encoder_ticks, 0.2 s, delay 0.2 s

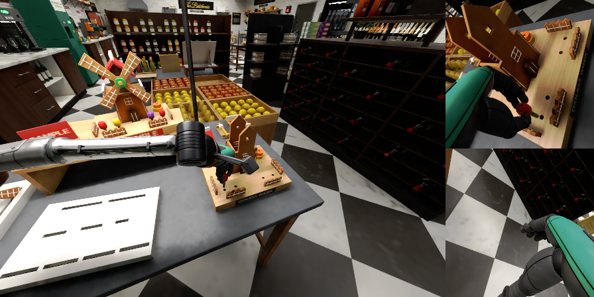R joints 85 135 -45 132 97 -80 43, 278 -487 293, 1 0 -100, 78 -62 1, 96, tips 15 -12 123, 21 106 124, 4 106 125, -13 107 122, -28 104 102. L joints 100 33 -92 119 55 -68 64, 457 -39 101, 2 -2 -100, -87 49 -3, 14, tips 15 -33 125, 23 -63 125, 6 -62 125, -10 -43 56, -22 -42 51. Torso joints 210. Base. Head -4 30. Camera 164 -7 449, 77 -7 -63, -8 -100 1
3018,3582,1541,3549,3147,1133,2538,96,15,-12,123,21,106,124,4,106,125,-13,107,122,-28,104,102,3181,2422,1001,3404,2673,1269,2779,14,15,-33,125,23,-63,125,6,-62,125,-10,-43,56,-22,-42,51,210,0,0,2048,1997,2385

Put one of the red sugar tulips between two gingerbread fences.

3018,3582,1541,3549,3147,1133,2537,96,15,-12,123,21,106,124,4,106,125,-13,107,122,-28,104,102,3173,2429,997,3418,2648,1277,2795,0,15,-46,121,22,-58,124,6,-55,122,-10,-44,56,-21,-42,51,210,0,0,2048,1997,2385
